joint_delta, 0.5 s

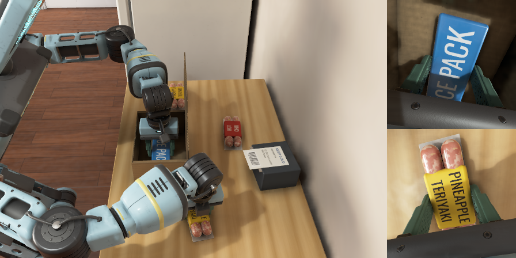R joints 118 34 -81 67 95 -89 -68, 639 -228 817, -4 21 -98, 98 19 0, 54. L joints 127 10 -94 82 93 -87 -18, 539 1 821, 0 1 -100, -100 0 0, 58. Torso joints 296. Base. Camera 602 -808 1623, 4 75 -66, 100 -4 0

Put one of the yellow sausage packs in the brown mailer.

R500501500503500500501497 L500500500500500500500517 B500500500
